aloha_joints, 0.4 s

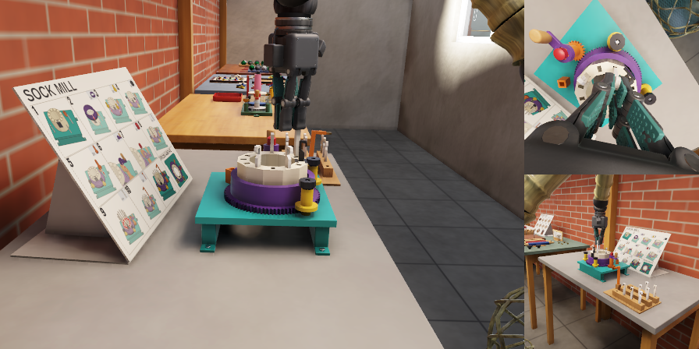R joints 142 22 44 114 -49 -59 27, 633 -45 200, -1 0 -100, -54 84 0, 5. Torso joints 545. Base. Camera 658 751 346, 3 -95 -30, -100 -4 3
[2.470, 0.389, 0.761, 1.988, -0.847, -1.028, 0.468, 0.04, 0.545, 0.000, 0.000, 0.000]

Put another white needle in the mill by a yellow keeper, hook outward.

[2.455, 0.380, 0.742, 2.004, -0.871, -0.984, 0.478, 0.00, 0.545, 0.000, 0.000, 0.000]
